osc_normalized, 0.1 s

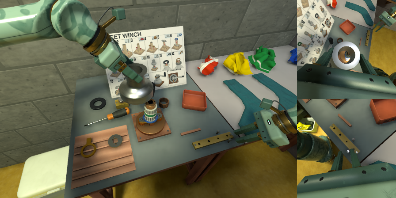R 470 -292 840, 8 57 -82, 99 -14 -1, 24. L 545 91 1044, 28 -56 -78, -89 -45 1, 78. Base. Head 6 46. Camera 179 8 1297, 69 7 -72, 10 -100 0

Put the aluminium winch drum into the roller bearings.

[0.000, 0.000, 0.000, 0.000, 0.000, 0.000, 0.57, -0.029, -0.086, -0.009, -0.005, 0.001, -0.044, -0.20, 0.000, 0.000, 0.000, 0.000, 0.000]
